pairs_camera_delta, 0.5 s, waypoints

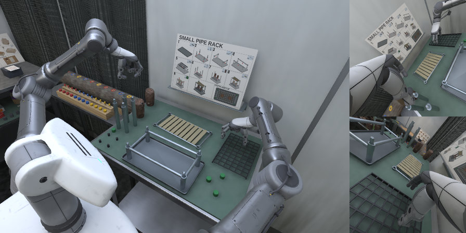R 294 116 988, -4 80 60, -84 -35 42, 92, tips 10 -3 134, 25 105 135, 7 105 135, -11 44 72. L -203 -177 905, -4 80 60, -87 27 -42, 21, tips 16 -25 122, 17 -77 124, 6 -47 80, -11 -44 72. Base. Camera 745, 4 -80 -60

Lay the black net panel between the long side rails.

R: position x=-8 y=+43 z=+18 thumb thumb_x=+0 thumb_y=+0 thumb_z=+0 index index_x=+0 index_y=+0 index_z=+0 middle middle_x=+0 middle_y=+0 middle_z=+0 ring ring_x=+0 ring_y=+0 ring_z=+0 | L: position x=+0 y=+0 z=+0 grip=-1 thumb thumb_x=+0 thumb_y=+0 thumb_z=+1 index index_x=+0 index_y=+0 index_z=+0 middle middle_x=+0 middle_y=+1 middle_z=+0 ring ring_x=+0 ring_y=+0 ring_z=+0
